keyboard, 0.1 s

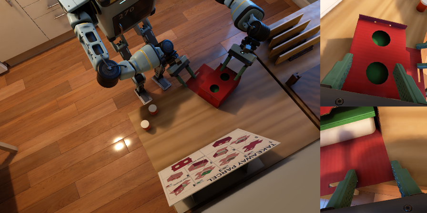R 33 1023 573, 55 64 -54, -70 -1 -72, 57. L 213 921 542, -53 65 -54, -72 0 69, 67. Base. Camera 1038, -10 91 39, 99 11 0

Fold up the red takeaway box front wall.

R> d1 r6 s1 i3 j3 x6 L> f10
